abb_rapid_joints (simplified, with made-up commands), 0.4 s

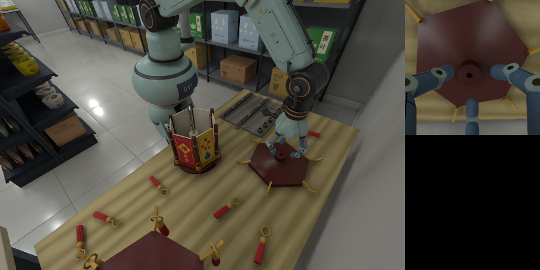R joints 11 60 72 2 44 -64, 598 -118 75, -1 1 -100, 63 78 0, 53, tips 0 -35 147, 30 17 147, -30 17 147. Torso joints 318. Base. Camera 649 -595 562, -47 55 -69, 81 58 -8
MoveAbsJ [11.1,59.5,72.3,2.0,44.4,-63.7], v10, fine, tool0;
g_MoveTo 53.4;
Set_thumb [0.0,-34.8,146.8];
Set_index [30.1,17.2,146.5];
Set_middle [-30.1,17.1,146.8];
Set_torso [317.6];
Set_base [0.0,0.0,0.0];

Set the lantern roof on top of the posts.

MoveAbsJ [11.5,61.9,71.8,2.0,41.8,-64.1], v60, fine, tool0;
g_MoveTo 53.2;
Set_index [30.7,17.1,146.5];
Set_middle [-30.3,17.1,146.7];
Set_base [0.2,0.0,0.0];
